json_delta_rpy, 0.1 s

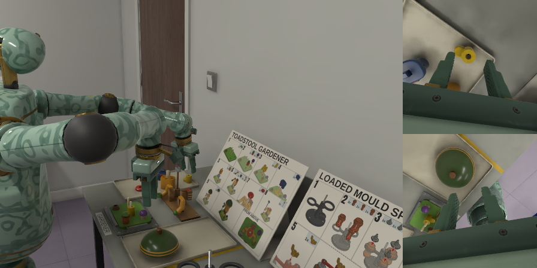R 410 -255 196, 0 1 -100, -57 -82 -1, 37. L 685 212 69, 19 9 -98, 46 -89 1, 47. Base. Camera 194 -1164 654, 35 89 -29, 93 -37 1

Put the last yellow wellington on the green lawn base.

{"left": {"position": {"x": 0.9, "y": 1.8, "z": -7.8}, "rotation": {"roll": 0.0, "pitch": 0.0, "yaw": -0.2}}}
